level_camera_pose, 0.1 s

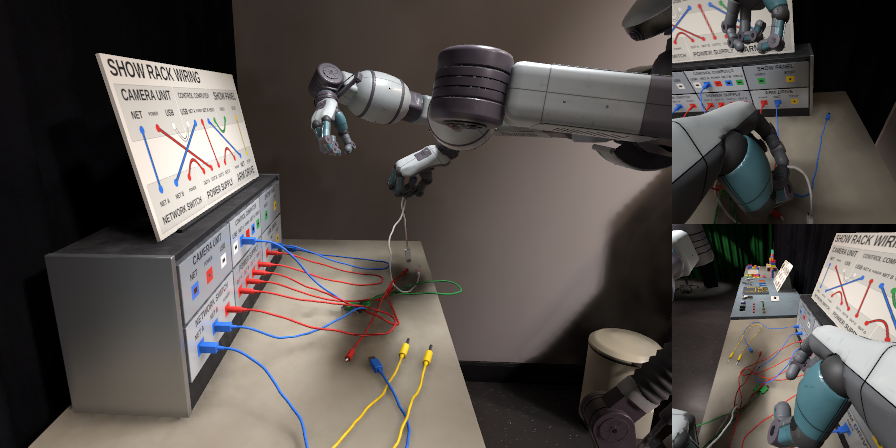R 17 142 1203, 39 89 -24, -50 -1 -87, 21, tips 24 29 134, 25 87 135, 9 54 93. L 189 266 1250, -11 91 39, 96 1 27, 0, tips 24 -48 134, 29 -64 135, 9 -56 79. Base. Camera 1275, 0 26 97, 100 1 0
R504536551539589476450499413021t500500500i500500500m500500500 L547567563489591539596501527000t500500500i500500500m500500500 B500500500

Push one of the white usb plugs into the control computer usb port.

R504536551539589476450499413022i500501500 L547567563489591539596501527001t502486492i501513491
